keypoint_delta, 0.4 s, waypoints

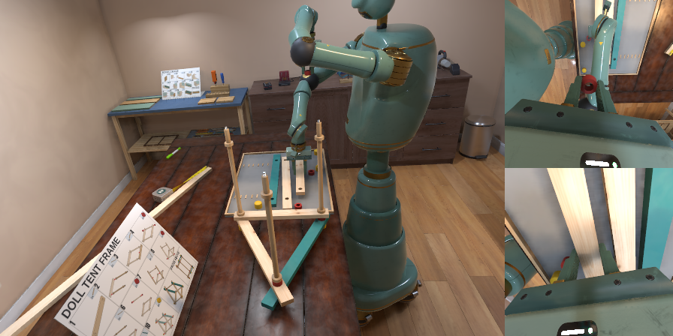R 128 784 1355, 0 100 0, -99 0 11, 37. L 195 345 1437, -1 100 0, -93 -1 36, 27. Base. Camera 825, -6 48 88, 99 12 0

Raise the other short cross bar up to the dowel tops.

R478338518489500522513500478 L423495354526501490477501510 B500500500
